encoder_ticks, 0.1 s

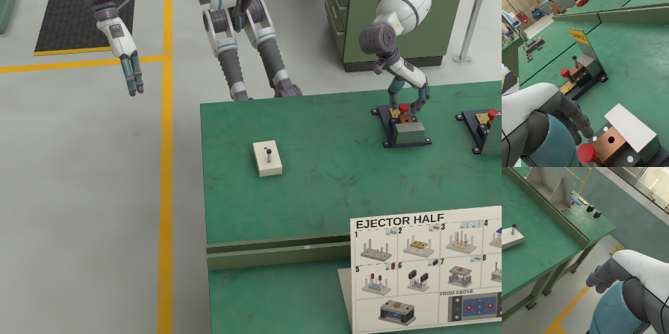R joints 55 143 -34 112 -31 34 160, 540 -606 264, 0 0 -100, 100 0 0, 119, tips 21 -14 152, 30 130 154, 6 130 155. L joints 148 34 -111 98 74 -97 122, 825 181 91, 1 -2 -100, -49 -87 1, 36, tips 21 -31 153, 34 -86 154, 9 -87 154. Torso joints 269. Base. Camera 1981 -800 1326, -65 25 -72, 39 92 -2
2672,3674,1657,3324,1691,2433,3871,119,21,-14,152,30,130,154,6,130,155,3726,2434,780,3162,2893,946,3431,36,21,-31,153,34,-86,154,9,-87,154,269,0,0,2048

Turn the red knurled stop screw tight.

2673,3674,1657,3325,1691,2433,3871,119,21,-14,152,30,130,154,6,130,155,3716,2410,784,3129,2922,893,3496,18,21,-42,153,34,-76,154,9,-77,154,269,0,0,2048
